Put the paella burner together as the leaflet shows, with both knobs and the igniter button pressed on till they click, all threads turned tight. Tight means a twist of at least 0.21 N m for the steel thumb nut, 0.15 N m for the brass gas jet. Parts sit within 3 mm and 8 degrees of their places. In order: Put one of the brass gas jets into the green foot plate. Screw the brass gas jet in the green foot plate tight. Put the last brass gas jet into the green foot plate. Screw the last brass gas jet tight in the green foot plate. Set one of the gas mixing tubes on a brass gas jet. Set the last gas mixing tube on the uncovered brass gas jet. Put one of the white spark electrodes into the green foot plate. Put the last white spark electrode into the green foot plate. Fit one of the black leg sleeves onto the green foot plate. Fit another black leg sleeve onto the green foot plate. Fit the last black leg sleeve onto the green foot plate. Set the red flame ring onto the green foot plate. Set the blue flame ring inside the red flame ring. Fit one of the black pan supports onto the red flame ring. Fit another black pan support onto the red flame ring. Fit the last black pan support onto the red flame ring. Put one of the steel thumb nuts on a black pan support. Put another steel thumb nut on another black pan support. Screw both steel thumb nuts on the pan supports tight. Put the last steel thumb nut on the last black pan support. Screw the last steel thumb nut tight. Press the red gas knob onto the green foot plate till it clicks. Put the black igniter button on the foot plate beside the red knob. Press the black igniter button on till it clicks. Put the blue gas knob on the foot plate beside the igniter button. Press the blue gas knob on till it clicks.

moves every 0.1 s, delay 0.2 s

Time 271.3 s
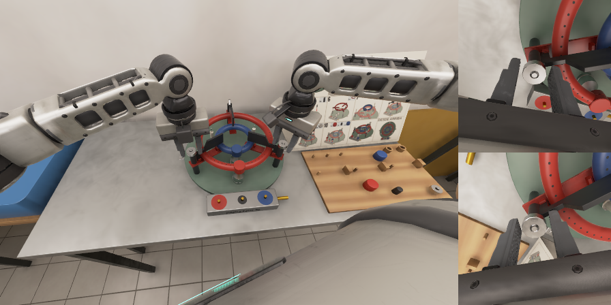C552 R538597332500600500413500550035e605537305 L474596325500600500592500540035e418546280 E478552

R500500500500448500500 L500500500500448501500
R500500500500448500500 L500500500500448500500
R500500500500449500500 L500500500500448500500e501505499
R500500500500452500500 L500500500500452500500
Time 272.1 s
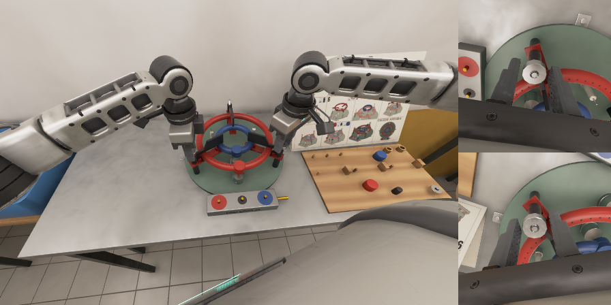C552 R538597332500600500425501433035e605537305 L474596325500600499491501600035e419550279 E478552

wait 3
R500500500500500500494 L500500500500500500494
hold
hold
R500500500500522500500 L500500500500522499500
R500500500500544500500e501498500 L500500500500544499500
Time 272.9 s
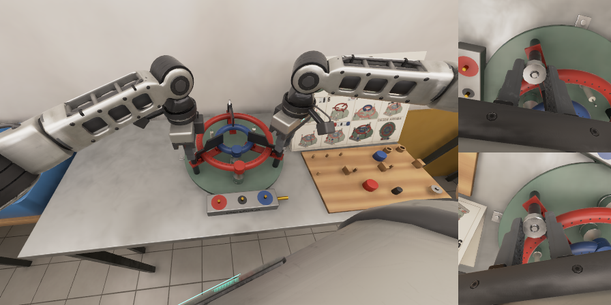C552 R538597332500600500426501433026e605537305 L474596325499600499491501600026e419549279 E478552

R500500500500551500500 L500500500500551500500
R500500500500552500500 L500500500500552500500
R500500500500552500500 L500500500500552500500e497491501
R500500500500551500500 L500500500500552500500
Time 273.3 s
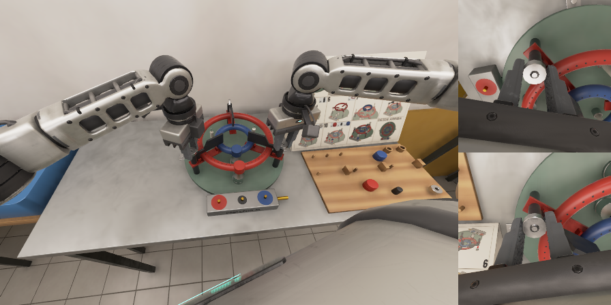C552 R538597332500600500400500499026e605537305 L474596325500600499559501581026e418547279 E478552

R500500500500551500500 L500500500500552500500
R500500500500552500500e500499500 L500500500500551500500
R500500500501552500500 L500500500500551500500
R500500500501552500500 L500500500499552500500
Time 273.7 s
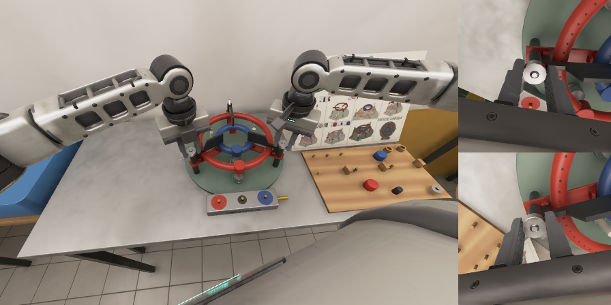C552 R538597332500600500428500569026e605537305 L474596325499600500599501516026e418544280 E478552

R500500500500552500500 L500500500499552500500
R500500500500552500500 L500500500500552499500e500493502
R500500500500552500500 L500500500500552499500
R500500500500552500500 L500500500500552500500
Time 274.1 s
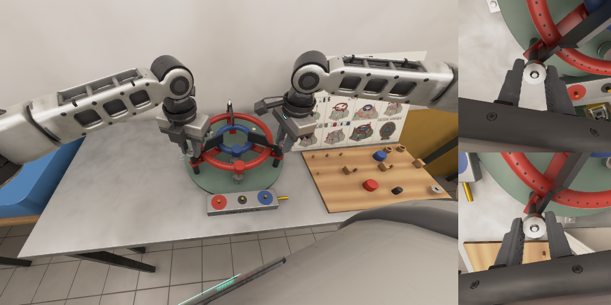C552 R538597332500600500489500599026e605538305 L474596325499600500586500450026e418542280 E478552

R500500500500551500500e501497500 L500500500500552500500
R500500500500551500500 L500500500500551500500
R500500500500552500500 L500500500500551500500
R500500500500552500500 L500500500499552500500
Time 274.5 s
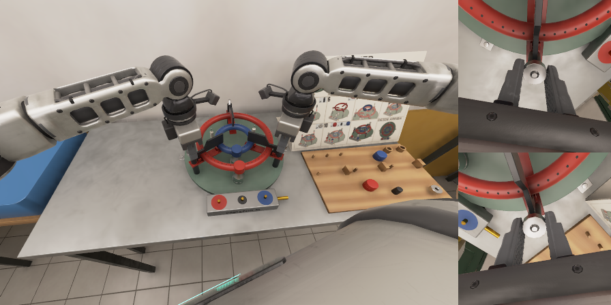C552 R539597332500600500569500572026e605537305 L474596325500600500516500401026e417541280 E478552

R500500500501552500500 L500500500499552500500e499494500
R500500500501552500500 L500500500500552500500
R500500500500552500500 L500500500500552500500
R500500500500552500500 L500500500500552500500
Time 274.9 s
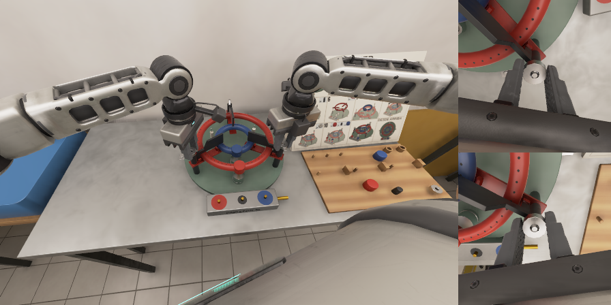C552 R538597332500600500599500511026e605538304 L474596325500600500450500414026e417539281 E478552

R500500500500552500500 L500500501500552500500
R500500500500551500500e500498500 L500500501500551500500e500494501
R500500500500551500500 L500500501500551500500
R500500500500552500500 L500500500500552500500
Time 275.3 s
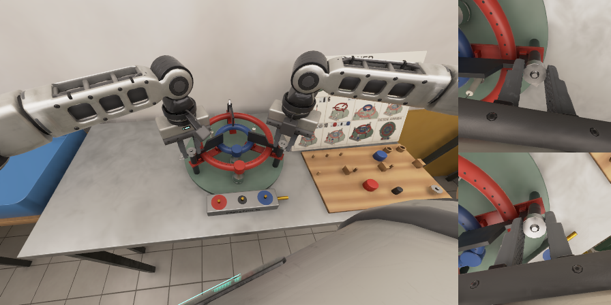C552 R538597332501600500578500438026e605538305 L474596325500600499403499475026e417538281 E478552

R500500500500552500500 L500500500500552499500
R500500500500548500510 L500500500500548499510
R500500500500530500509 L500500500500530500509
L500500500500511500500
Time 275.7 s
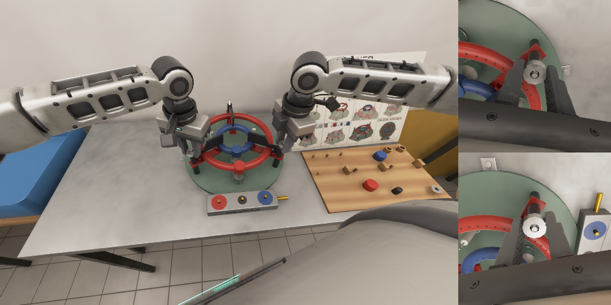C552 R538597332500600500512500401026e605539304 L474596325500600500413500550026e417537281 E478552

R500500500501502500500
R500500500501497500500 L500500500500496500500
R500500500500478500500 L500500500500478500500e501498501
R500500500499458500500 L500500500500459500500
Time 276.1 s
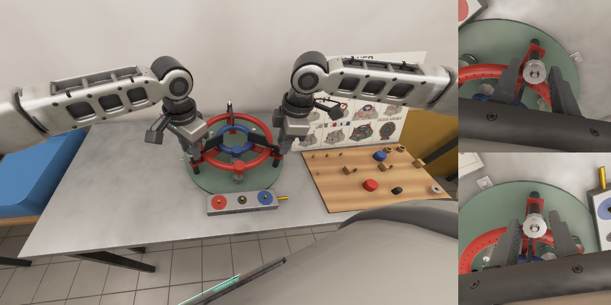C552 R538597332500600500494500400035e605539304 L474596325500600500423500564035e417537281 E478552

R500500500500450500500e501496500 L500500500500450500500
R500500500500448500500 L500500500500448500500
R500500500500448500500 L500500500500448500500
R500500500500449500500 L500500500500448500500e500501500
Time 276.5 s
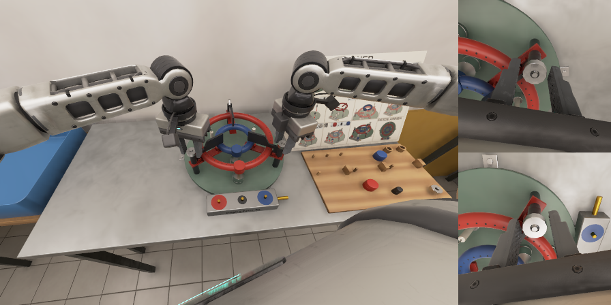C552 R538597332500600500553500415035e605538304 L474596325500600500400500509035e417538281 E478552

R500500500500449500500 L500500500500448500500
R500500500500448500500 L500500500500448501500
R500500500500448500500 L500500500500449501500
R500500500500448500500 L500500500500449500500
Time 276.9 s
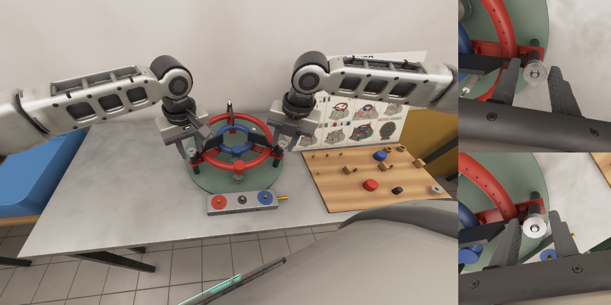C552 R538597332500600500599500487035e605538304 L474596325500600500431499428035e417539281 E478552

R500500500500448499500 L500500500500448500500e500501500
R500500500500449499500e499495502 L500500500500448500500
R500500500500449500500 L500500500501448500500
R500500500500448500500 L500500500500448500500
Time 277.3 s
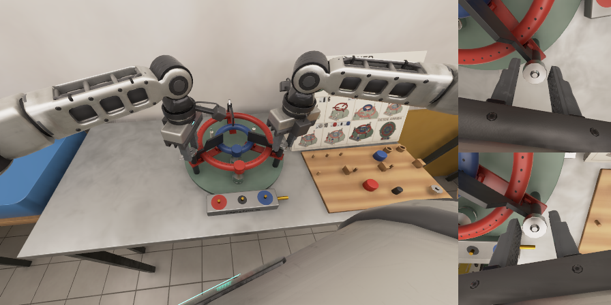C552 R538597332500600500585499553035e605537305 L474596325500600499492499400035e417540281 E478552

R500500500500448500500 L500500500500449500500
R500500500500448500500 L500500500500449500500
R500500500500448500500 L500500500500448500500e502502501
R500500500500449500500 L500500500500448500500
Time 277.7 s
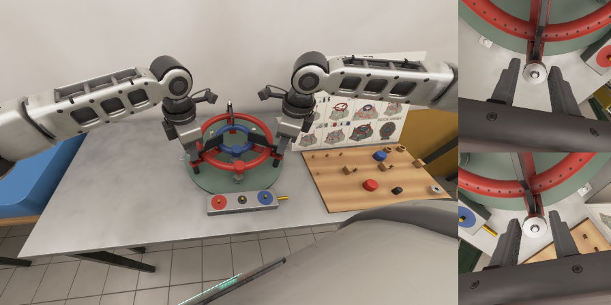C552 R538597332500600500513500599035e605537304 L474596325500600500572500430035e417542280 E478552

R500500500500449500500 L500500500500449500500
R500500500500448499500 L500501500500449500500
R500500500500448499500 L500500500500448501500e502504500
R500500500500448500500 L500500500500448500500
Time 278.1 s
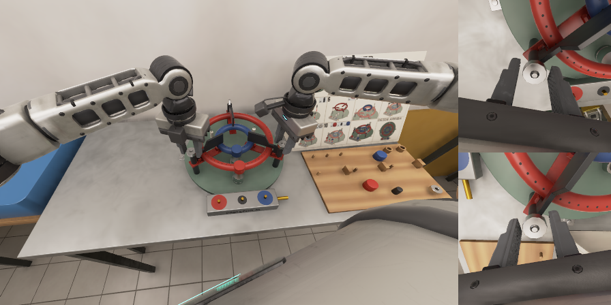C552 R538597332500600500447500585035e605537305 L474596325500600500600500491035e418544280 E478552

R500500500500448500500 L501500500500448500500
R500500500500449500500e500496500 L500500500500448500500e500504499
R500500500500449500500 L500500500500449500500
R500500500500448500500 L500500500500449500500
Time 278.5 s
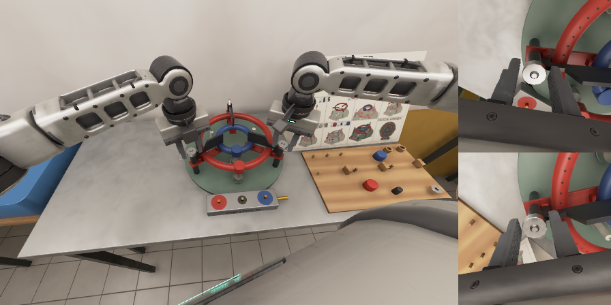C552 R538597332500600500401500513035e605537305 L474596325500600500569500572035e418546280 E478552

R500500500500448500500 L500500500500448500500
R500500500500452500500 L500500500500452501500
R500500500500470500500 L500500500500470500500e500501500
L500500500
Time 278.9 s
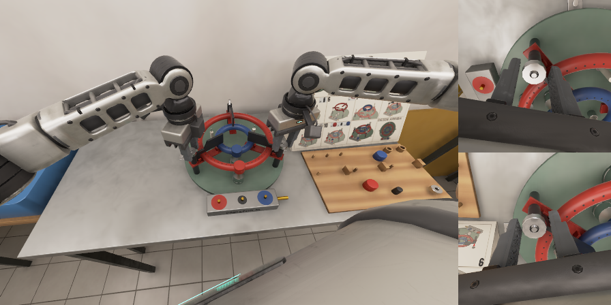C552 R538597332500600500415500447035e605536305 L474596325500600499509501600035e419549279 E478552

hold
R500500500500500500487 L500500500500500500487
L500500500
hold
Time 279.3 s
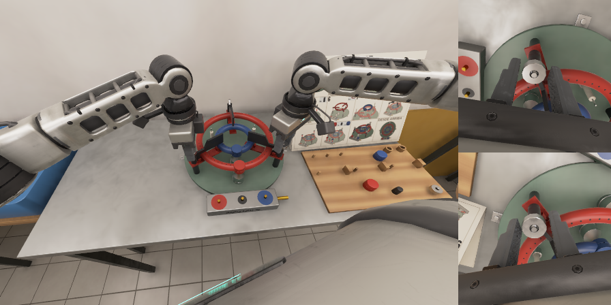C552 R538597332500600500425500433035e605536305 L474596325500600499491501600035e419549279 E478552

R500500500
L500500500500500500493
R500500500500500500493
R500500500500500500504 L500500500500500500504
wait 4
R500500500500522500500 L500500500500522500500
R500500500500544500500 L500500500500544500500
R500500500500551500500e499498501 L500500500500551500500
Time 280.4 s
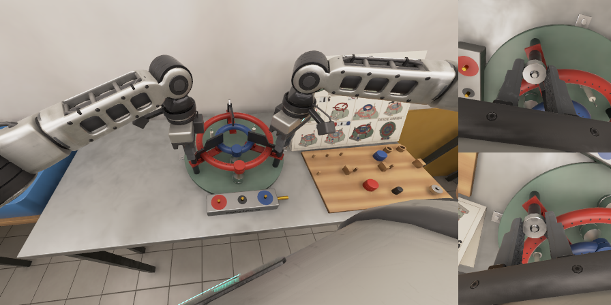C552 R538597332500600500423500436027e605537305 L474596325500600499495501600027e419548279 E478552

R500500500500551500500 L500500500500551500500
R500500500500552500500 L500500500500552500500
R500500500500552500500 L500500500500552500500e498492501
R500500500500552500500 L500500500500552500500
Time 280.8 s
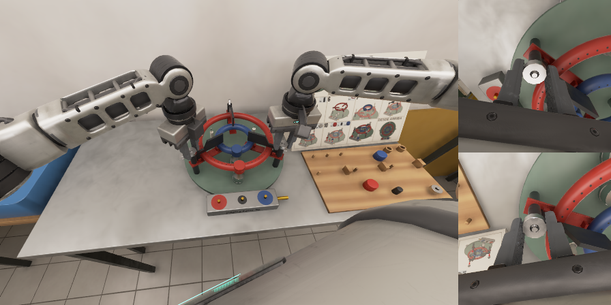C552 R538597332500600500402500518027e605536305 L474596325500600500573501568027e418546280 E478552

R500500500500552500500 L500500500500552500500
R500500500500552500500 L500500500500552500500
R500500500500552500500 L500500500500552500500
R500500500500551500500 L500500500499551500500e500494501
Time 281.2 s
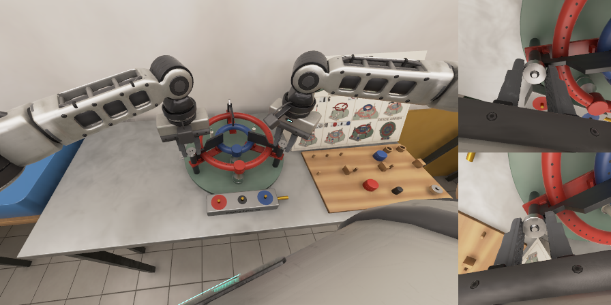C552 R538597332500600500443500582027e605537305 L474596325499600500600501496027e418544280 E478552

R500500500500551500500 L500500500499551500500
R500500500500552500500 L500500500500552499500
R500500500500552500500e500499500 L500500500500552499500
R500500500500552500500 L500500500500552500500
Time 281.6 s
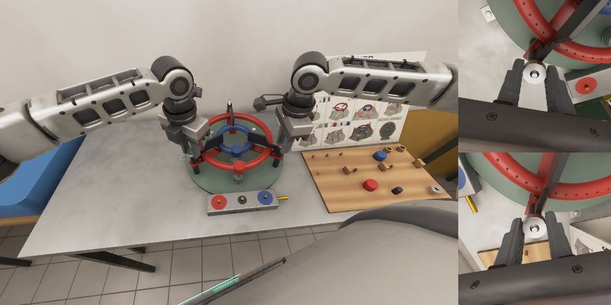C552 R538597332500600500518500598027e605538304 L474596325500600500568500427027e417542280 E478552

R500500500501552500500 L500500500499552500500e500493501
R500500500501552500500 L500500500499552500500
R500500500500552500500 L500500500500551500500
R500500500500551500500 L500500500500551500500
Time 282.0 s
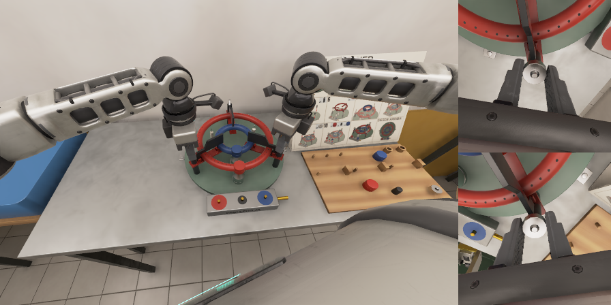C552 R538597332500600500582500557027e605538304 L474596325500600500496500400027e417540281 E478552

R500500500500551500500e501498500 L500500500500552500500
R500500500500552500500 L500500500500552500500
R500500500500552500500 L500500500500552500500e500494501
R500500500500552500500 L500500500500552500500
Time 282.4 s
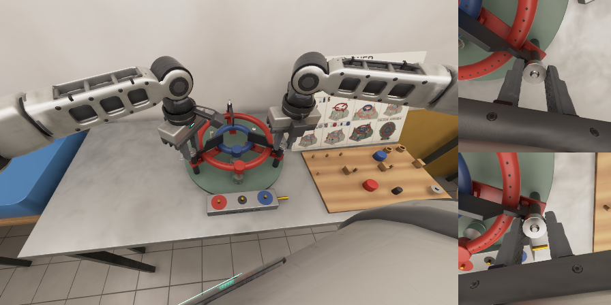C552 R538597332500600500600500492027e605538304 L474596325500600500434500425027e417539281 E478552

R500500500500552500500 L500500500500552500500
R500500500500552500500 L500500500500552500500
R500500500500552500500 L500500500499552500500
R500500500500551500500e501497500 L500500500499551500500
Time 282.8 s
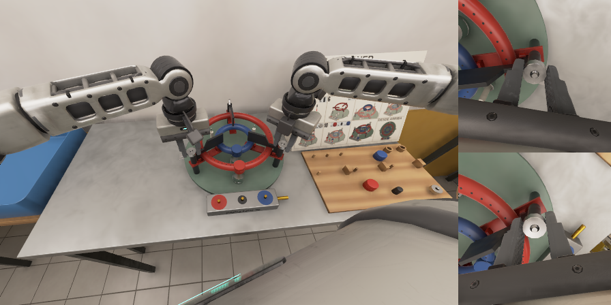C552 R538597332500600500564500424027e605539304 L474596325500600500400500494027e417537281 E478552

R500500500500548500510 L500500500500548500510
R500500500500530500508 L500500500500530499508
R500500500500511500500
L500500500500501500500
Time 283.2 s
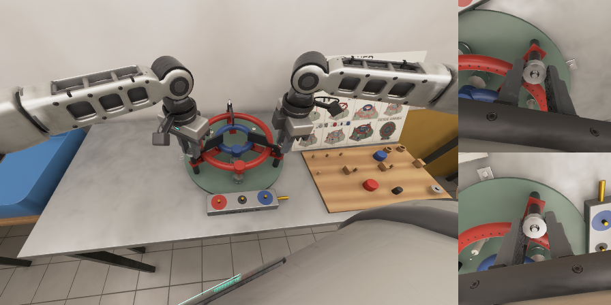C552 R538597332500600500498500400037e605538304 L474596325499600500421500561035e417537281 E478552

R500500500500496500500 L500500500500497500500
R500500500500477500500 L500500500500479500500e501497501
R500500500500458500500 L500500500500459500500
R500500500500450500500 L500500500500450500500
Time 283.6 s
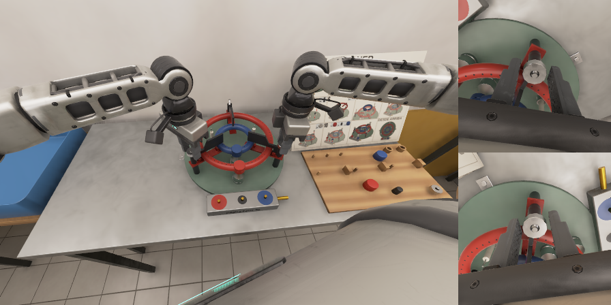C552 R538597332500600500501500400035e605538304 L474596325500600500420500560035e417537281 E478552

R500500500500449500500 L500501500500448500500
R500500500500448500500 L500500500500448501500e502501501
R500500500500448500500 L500500500500448501500
R500500500500449500500 L500500500500448500500
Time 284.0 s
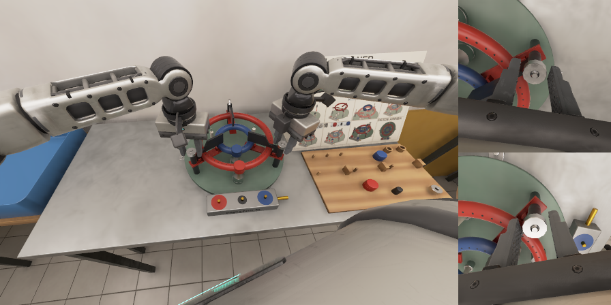C552 R538597332500600500569500427035e605538304 L474596325500600500401500489035e417538281 E478552

R500500500500449500500 L500500500501448500500
R500500500500448500500 L500500500500449500500e500501500
R500500500500448500500 L500500500500449500500
R500500500500448500500e501496500 L500500500500448500500
